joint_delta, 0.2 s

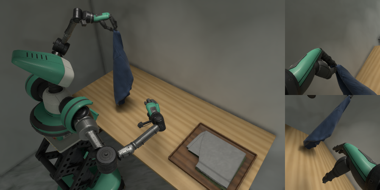R joints 106 112 -101 108 157 -59 -83, 397 -383 1004, 33 47 -82, 47 67 57, 96, tips 15 -12 123, 21 106 124, 4 106 125, -13 107 122, -28 104 102. L joints 124 20 -53 83 71 -76 33, 506 -49 1417, 46 -34 -82, -67 48 -57, 0, tips 16 -35 123, 21 -48 125, 5 -47 126, -12 -47 122, -28 -48 109. Torso joints 225. Base. Camera -257 -960 1930, 54 51 -67, 65 -76 -5

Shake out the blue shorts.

R500500500500500500500500 L494502510499514505482500t504467484i497520490m500511494r500499500l500499500
